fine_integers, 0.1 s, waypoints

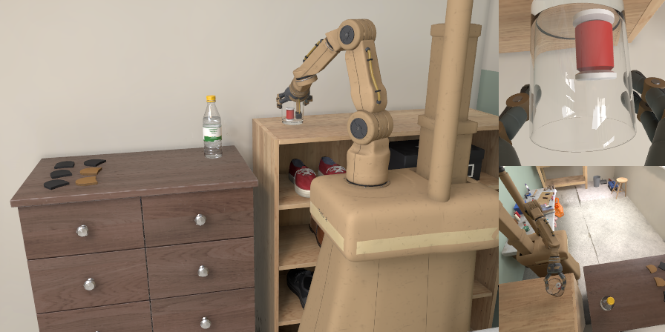R 142 -408 1045, -10 -86 -50, 99 -12 1, 69, tips 0 -42 123, 10 41 123, -10 41 123. Camera 591 1102 1324, -19 -94 -30, -98 20 -2
14155,-40782,104518,16947,15018,-9676,6882,0,-4237,12287,967,4086,12333,-967,4083,12341

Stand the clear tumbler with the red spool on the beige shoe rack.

13117,-41118,103824,17222,14847,-9903,5463,0,-1870,12026,967,1989,12139,-967,2041,12145
